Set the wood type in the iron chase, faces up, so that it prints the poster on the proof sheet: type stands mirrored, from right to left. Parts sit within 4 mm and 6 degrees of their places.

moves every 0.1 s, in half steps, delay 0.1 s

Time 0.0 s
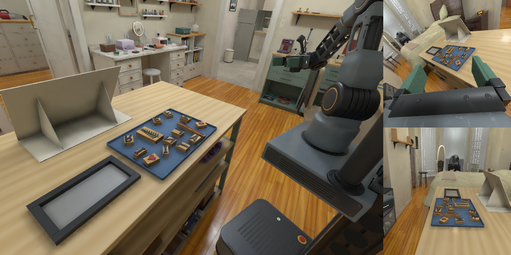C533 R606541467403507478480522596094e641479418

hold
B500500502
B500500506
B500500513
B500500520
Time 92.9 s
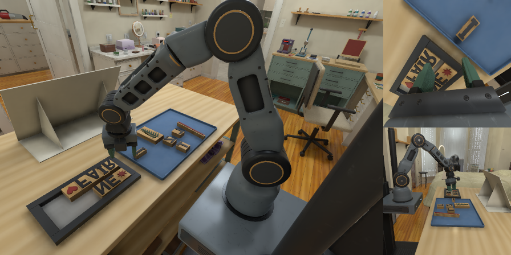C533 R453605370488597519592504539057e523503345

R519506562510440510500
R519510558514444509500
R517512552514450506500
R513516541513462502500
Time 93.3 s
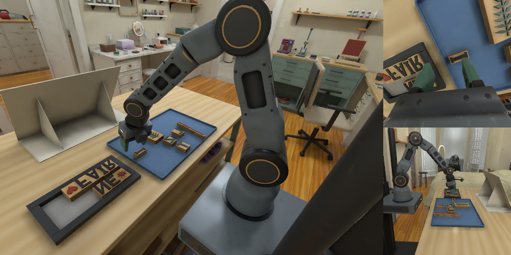C533 R458608384473594519565503576057e527502349

R510518527509476500500
R506514515504486500500
R501510506502494499500
R501508502
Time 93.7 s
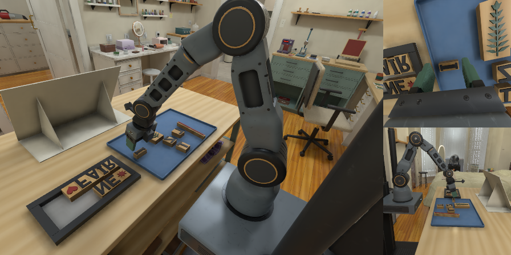C533 R459610386472594519557500582057e526503351

hold
hold
hold
R500508500
R499516498
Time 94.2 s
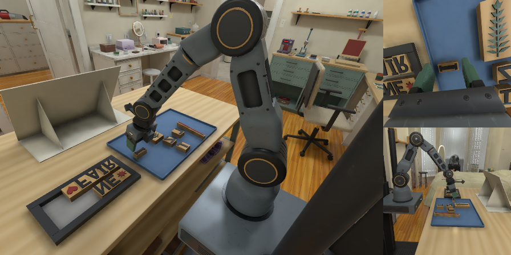C533 R459611386472594520558500582057e526503351

R499520498
R500520500
R500518500
R500516500
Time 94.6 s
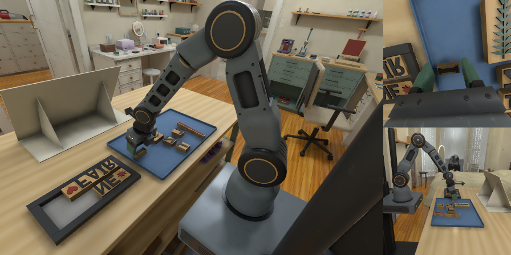C533 R458616386472594519558500582057e523505353

R502512499
R500508500
R500504500
hold
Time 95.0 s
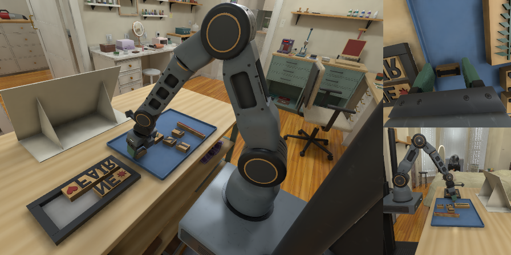C533 R458618386472594519558500582057e521506353

hold
R500500500500500500460
R500500500500500500460
R500500500500500500460
hold
R500500500500500500460
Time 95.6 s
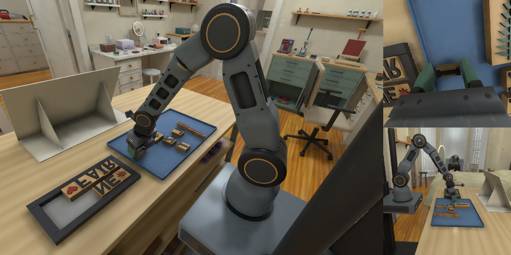C533 R459618386472594519558500582049e521506353

R500500500500500500490
R500500500500500500490
R500500500500500500490
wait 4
R500492500
R500482500
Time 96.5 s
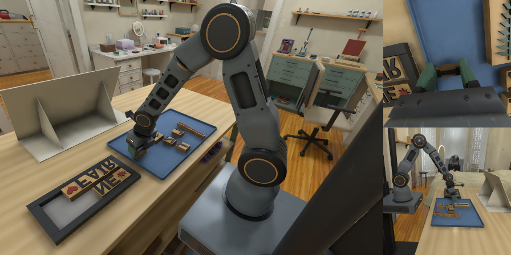C533 R459617386472594520558500582048e522505353

R500470500
R500462500498502501500
R496460493498506505500
R492462484498514510500
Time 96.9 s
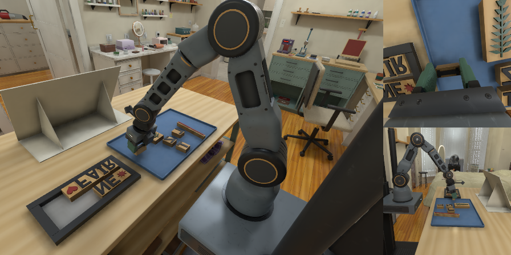C533 R458611386472594519559501581048e527503351

R485466467493526508500
R478472450487538505500
R475480436483550498500
R472488426480558492500
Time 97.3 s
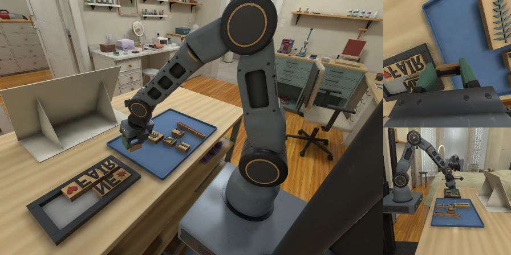C533 R455604377472594520575509565048e529501346

R470494423482564491500
R472500422485568490500
R472504422492570489500
R472506422496570488500
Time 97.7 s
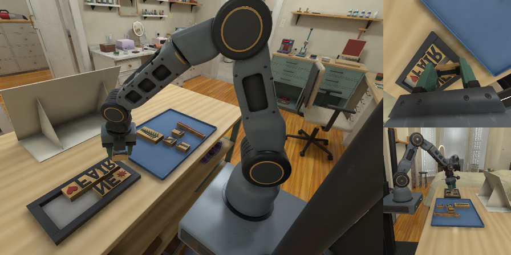C533 R448603361488597519598508520048e520504341

R472508422502570487500
R473512424508570489500
R475516432511564492500
R479520443512556493500
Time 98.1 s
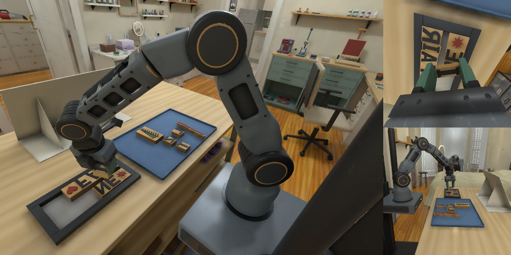C533 R442605344508597524595500468048e508512334

R486522460512540496500
R491522475509524495500
R496516488505512497500
R499512498
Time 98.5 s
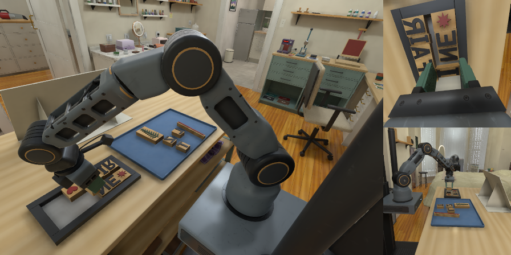C533 R439610336519594529583501444048e501518330

R500506500
R500502500498500501500
hold
hold
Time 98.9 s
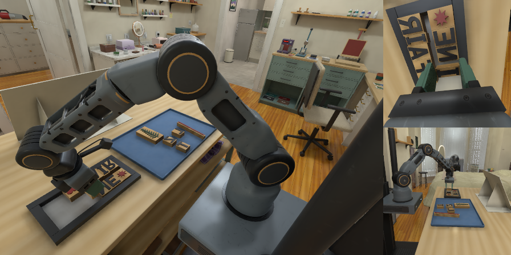C533 R439610336519594528583501444048e501518331

hold
R501504502
R503508501501500497500
R503512501
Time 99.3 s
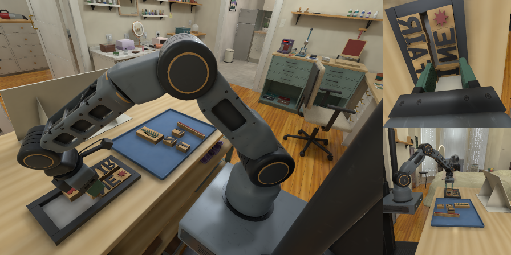C533 R439611336519594529583500444048e500519331

R500512500
R500510500
R500510500
R500510500
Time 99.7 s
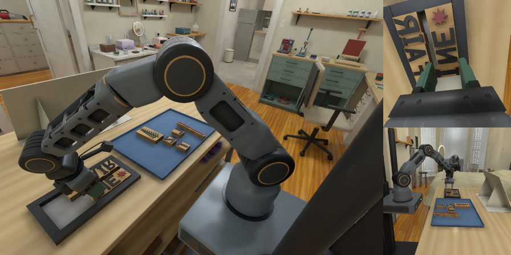C533 R439614336520594529583500444048e499520330

R500512500
R500512500
R500510500
R501510502
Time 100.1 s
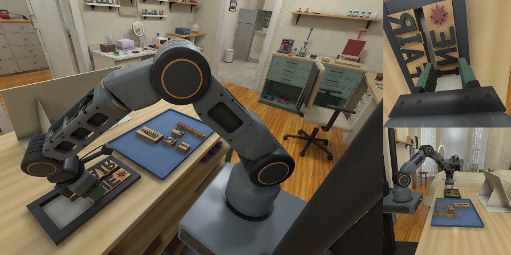C533 R439616336520594529583500444048e498521330

R501510502
R503506501
R505502502
hold
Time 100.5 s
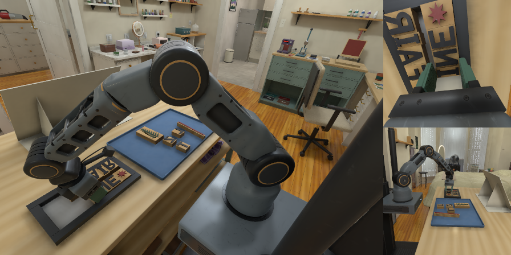C533 R440618336520594529583500444048e498521330

hold
R501500502500500500510
R503500501500500500505
hold
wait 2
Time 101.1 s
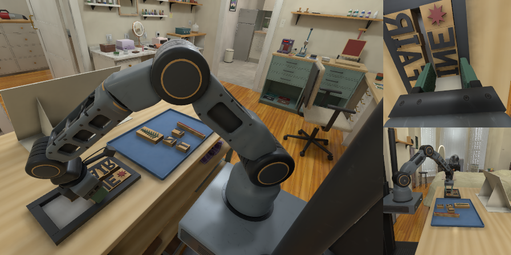C533 R440618336519594529583500444054e498521330

hold
R498498501
R500492500
R501484502
R505472509499500503500
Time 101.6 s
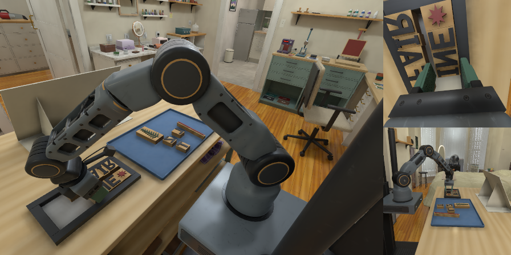C533 R440617336519594529583500444053e499520330

R510464519500500504500
R526460541501496506500
R541460564503492505504
R557462590505492504500
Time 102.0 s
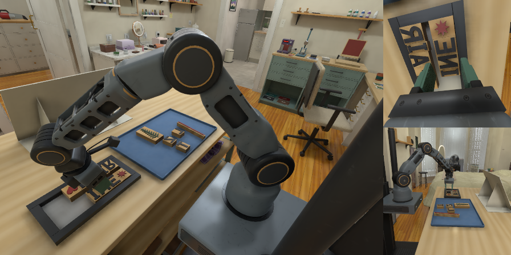C533 R444609343515594529584503446053e508512335

R565470606505492502500
R572478614506492499500
R574484614506494499500
R574490614506498499500
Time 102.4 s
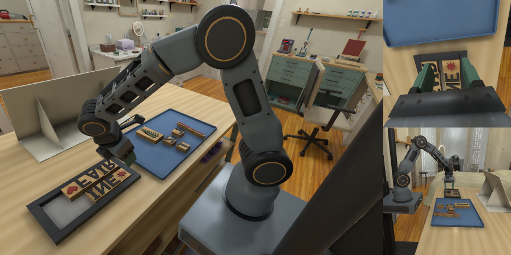C533 R459603366512593533587506451057e521504342

R575498616507498496500
R575506616506500494500
R574512614505502493500
R569516604503502494500
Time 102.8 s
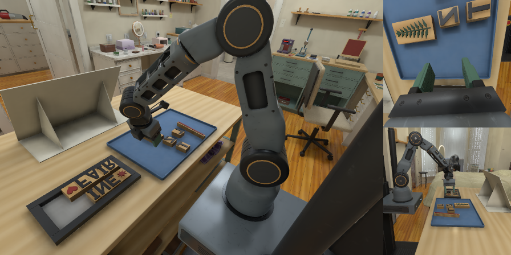C533 R478604394515592537587505452057e529502349

R559520589502502492500
R544524565500502491500
R527524542498500492500
R513520520
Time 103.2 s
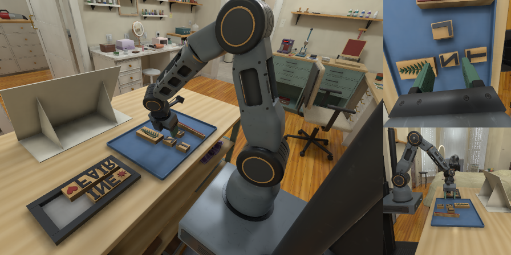C533 R488608407520591536587501451057e528503356

R504514507
R501508502
hold
hold
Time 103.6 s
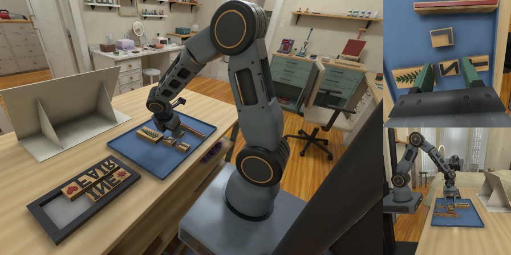C533 R489610409521591536587500451057e527504357

hold
R499508498
R499516498
R500520500
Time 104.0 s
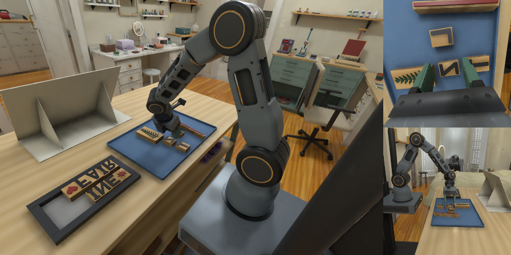C533 R489612409521591536587500451057e526505358

R502520499502500499500
R502518499
R500516500
R498512501
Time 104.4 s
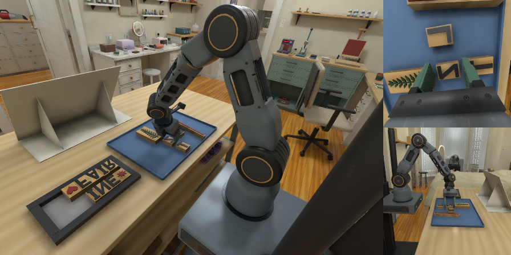C533 R489616409521590537587499451057e523506359

R500508500
R500504500
hold
hold
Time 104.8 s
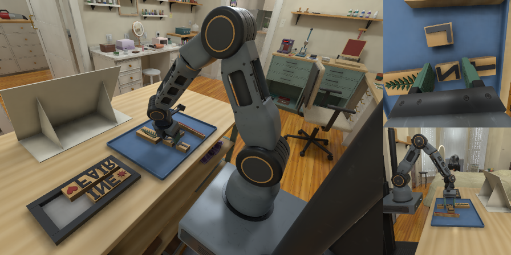C533 R489617409521590537587500451057e523507360

R500500500500500500460
R500500500500500500460
R500500500500500500460
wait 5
R500500500500500500460
R500500500500500500490
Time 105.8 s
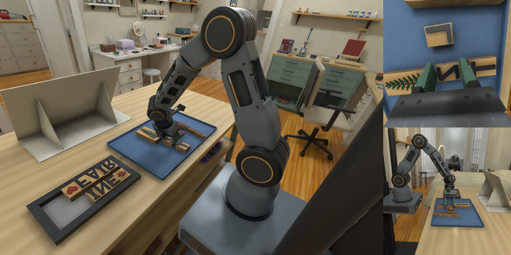C533 R489617409521590537587500451048e523507360

R500500500500500500490
R500500500500500500490
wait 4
R500490500
R500480500
R500470500
R498462496501500502500
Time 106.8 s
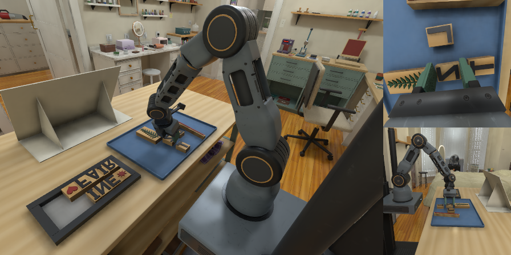C533 R489614409521590537587500451048e525505358

R492458489504500507500
R481458476507500512500
R465462455508498511500
R453468432506498508500
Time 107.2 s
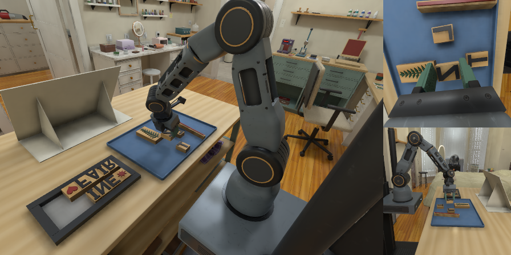C533 R486605405515590541587507451048e530502352

R442476413502498504500
R435484403498496501500
R432492398496498497500
R431498396495500496500
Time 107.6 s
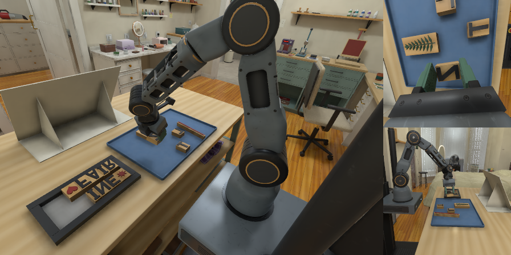C533 R471600383513590542588509453048e527502345

R431500396495500496500
R430502394496502497500
R430504394496504497500
R431508396496506497500
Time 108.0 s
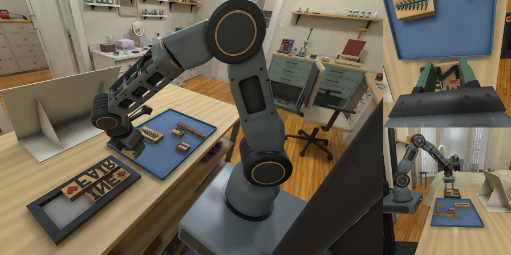C533 R457600363515590541588507452048e517506339

R433512395496508497500
R434518397496510497500
R440522408496510497500
R450526423496508497500
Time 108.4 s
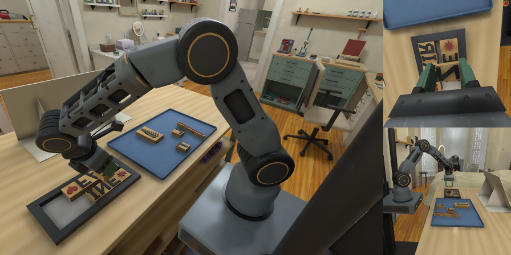C533 R443603341520590538585504447048e504516330

R463528443497506495500
R477528465
R490524485499502498500
R497516495
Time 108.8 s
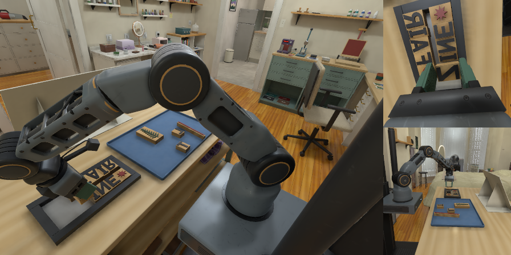C533 R436608331524590536583501444048e497524326

hold
R498502501
hold
hold
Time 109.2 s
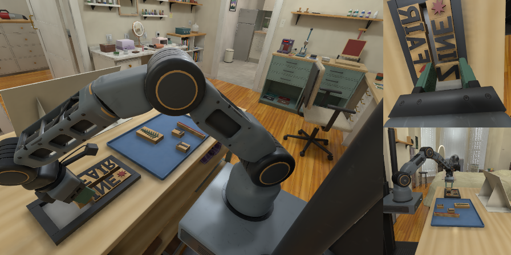C533 R435610330524590536582501443048e496524326

hold
R503504501
R503510501498498501500
R501512502
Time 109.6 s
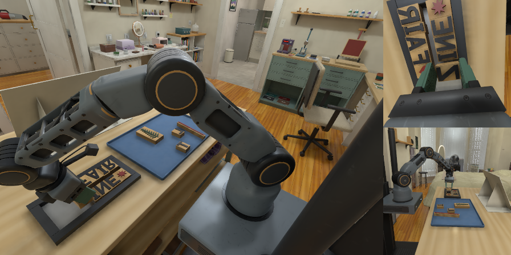C533 R436611330524591535583500444048e496524326

R500510500
R500510500
R500510500
R500512500
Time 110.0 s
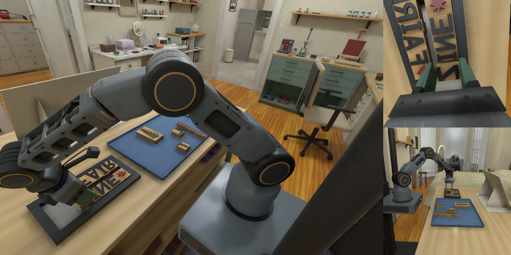C533 R435613330523591535583500444048e496525326

R500512500
R500510500
R501510502
R501510502
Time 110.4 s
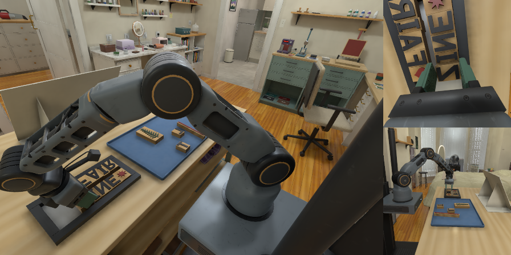C533 R435616330523591535583500444048e495526326

R500510500
R503506501
R505502502
R505500502
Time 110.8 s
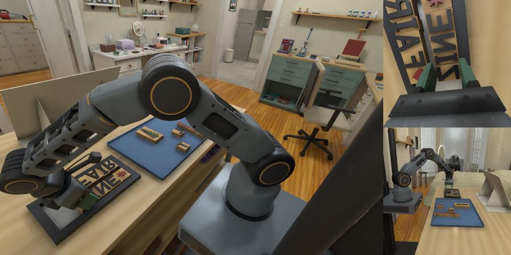C533 R436617331523591535583500444048e494526326

hold
hold
R503500501499500498510
R501500502499500498505
hold
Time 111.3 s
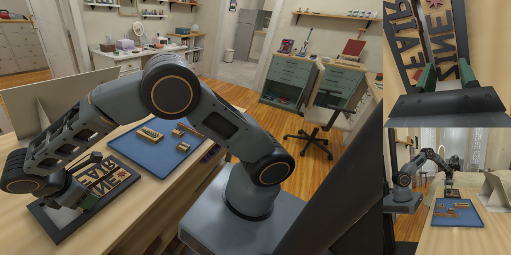C533 R436617331524591535583500444048e495526326

hold
hold
hold
R500496500
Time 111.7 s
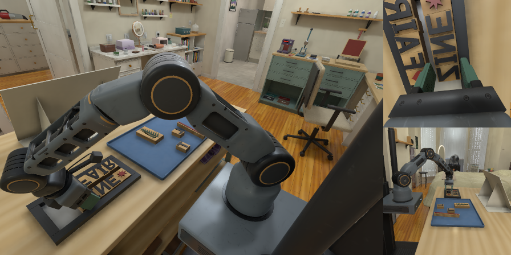C533 R436617331524591535583500444053e494526326

R500488500
R500480504501500502500
R500476516502500504500
R500474538502500504500
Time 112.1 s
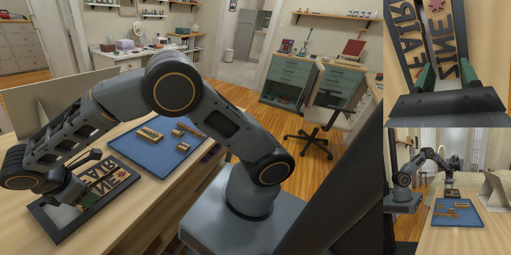C533 R436613333522591536583502444053e496524327

R502478567504500500500
R501486588507500496500
R501494599508500494500
R502500594507500492500
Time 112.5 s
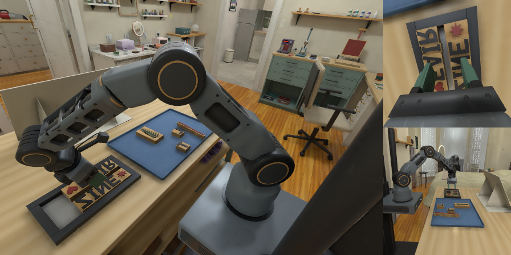C533 R437610350525589539583502444053e497522334

R504506571505500493500
R503510544504500495500
R501510520
R499508507502500499500
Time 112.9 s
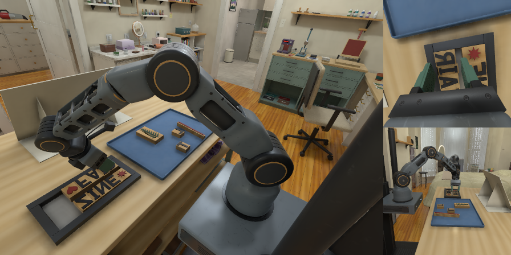C533 R437612361528587541583500444053e495524338

hold
hold
hold
R499500498
R499506498
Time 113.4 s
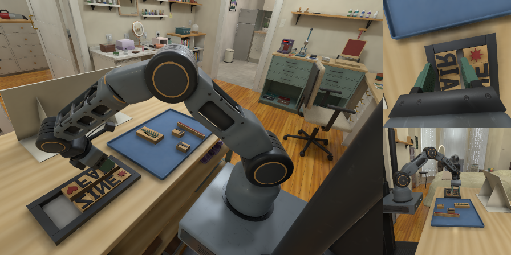C533 R437613361528586542583500444053e495524338

R501510497
R501512497
R500512500
R500512500
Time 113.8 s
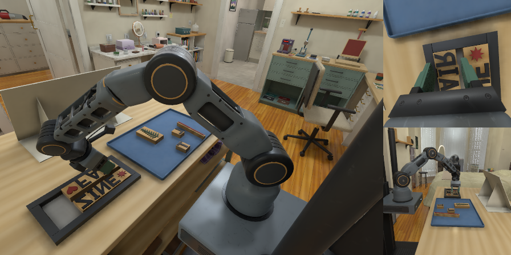C533 R437615361528586542583500444053e494525338

R500510500
R500508500
R496504502
R496502505
